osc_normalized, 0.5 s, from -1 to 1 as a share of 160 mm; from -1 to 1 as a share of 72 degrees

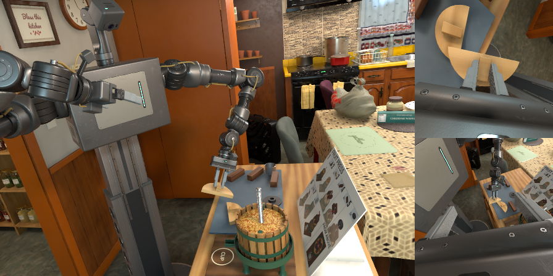R 367 -80 1398, -42 78 -46, 86 50 7, 110. L 235 296 908, 14 -53 -84, -51 -76 40, 21. Base. Camera 1137 -316 1546, -78 51 -35, 58 80 -14

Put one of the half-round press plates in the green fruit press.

[0.000, 0.000, 0.000, 0.000, 0.000, 0.000, -1.00, 0.309, -0.463, 0.112, 0.036, 0.238, 0.129, 0.99, 0.000, 0.000, 0.000]
